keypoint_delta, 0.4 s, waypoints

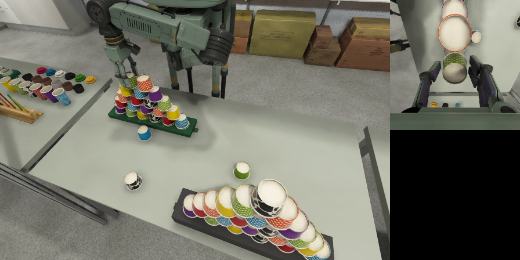R -292 444 636, 0 100 0, -34 0 -94, 62. Base. Camera 1517, -5 78 62, 100 7 0

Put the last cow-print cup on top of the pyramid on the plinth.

R499474496500500500501499500 B500500500
